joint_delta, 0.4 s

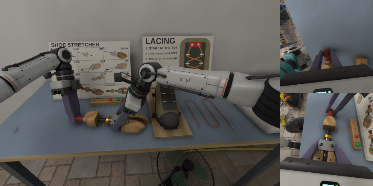R joints 92 7 -97 69 -69 59 -34, 513 128 28, -1 50 -87, 100 2 0, 68. L joints 85 34 -80 47 97 -114 -71, 511 311 26, -40 -16 -90, 91 1 -41, 32. Torso joints 241. Base. Head 4 36. Camera 158 7 427, 81 6 -58, 8 -100 0

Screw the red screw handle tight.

R500500499501499498502490 L494568510631501559550468 B500500500
